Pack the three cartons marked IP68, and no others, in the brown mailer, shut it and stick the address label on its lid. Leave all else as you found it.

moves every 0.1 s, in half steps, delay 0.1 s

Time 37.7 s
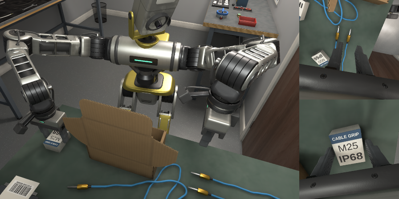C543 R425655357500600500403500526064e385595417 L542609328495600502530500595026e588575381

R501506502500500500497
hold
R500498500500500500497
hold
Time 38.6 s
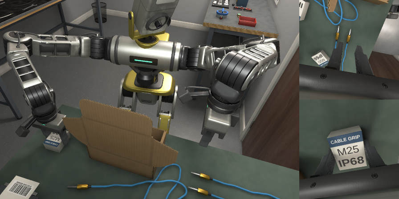C543 R425657357500600500403500526055e385596417 L542609328495600502530500595026e588575381

R524436514e510468503
R544426524e514462502
R563428525500502500500
R578436518
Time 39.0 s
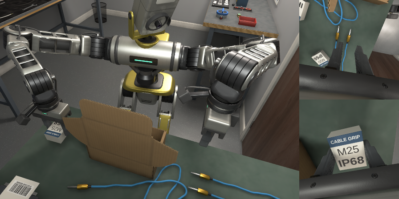C543 R430644360500600500403500526055e386589418 L542609328495600502530500595026e588575381

R588448505500502500500
R595462492500502500500
R599478481502502499500e568468447
R599490473502504499500e575474446
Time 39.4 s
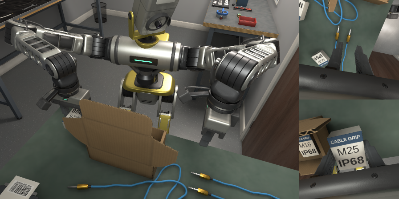C543 R449633361500600500404500528055e396582410 L542609328495600502530500595026e588575381

R599500468e579484445
R599506468e582494446
R597510467e584498452
R593512470499502498500
